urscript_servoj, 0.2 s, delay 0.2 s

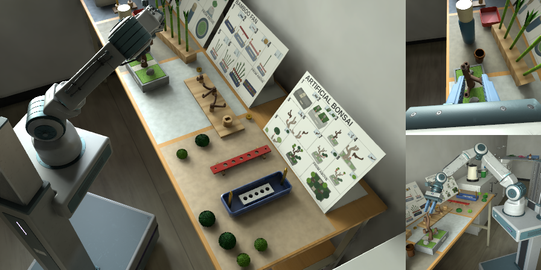R joints 60 48 63 103 -15 26 -48, 652 -49 234, 48 45 -75, 69 -73 1, 31. Torso joints 515. Base. Camera -539 -732 1214, 60 21 -77, 34 -94 1
servoj([1.0454, 0.8334, 1.0947, 1.7922, -0.2640, 0.4589, -0.8385])
rq_move(182)
set_torso([0.515])
set_base([0.000, 0.000, 0.0000])

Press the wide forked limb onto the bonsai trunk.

servoj([1.0143, 0.6982, 0.8499, 1.9171, -0.1880, 0.1463, -0.5943])
rq_move(183)
set_base([0.000, 0.000, -0.0002])
